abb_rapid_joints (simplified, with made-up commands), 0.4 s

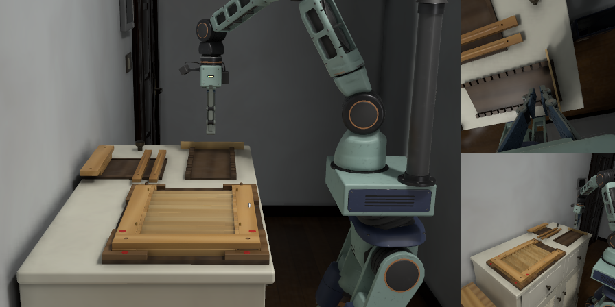R joints 10 23 -31 100 17 64 -47, 421 -251 76, 0 7 -100, 0 -100 -7, 13. Torso joints 409. Base. Camera 389 1626 480, -1 -97 -25, -100 1 1
MoveAbsJ [9.9,22.6,-31.3,100.1,16.6,63.9,-47.4], v10, fine, tool0;
g_MoveTo 13.0;
Set_torso [408.5];
Set_base [0.0,0.0,0.0];

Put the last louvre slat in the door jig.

MoveAbsJ [12.3,25.6,-31.8,99.5,15.6,59.3,-49.8], v150, fine, tool0;
Set_base [0.0,0.1,0.0];
